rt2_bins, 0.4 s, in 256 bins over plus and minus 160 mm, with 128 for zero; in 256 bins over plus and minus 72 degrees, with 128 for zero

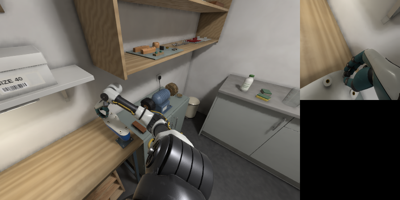R 507 -437 1025, -1 0 -100, 94 35 -1, 11, tips 14 32 124, 24 58 126, 6 58 127, -10 40 66, -22 39 59. Base. Camera 28 -87 1535, 31 -74 -60, -92 -39 0

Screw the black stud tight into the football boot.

0 128 128 128 128 127 51 255 129 134 126 128 125 127 128 124 126 128 128 124 129 128 125 128 128 128
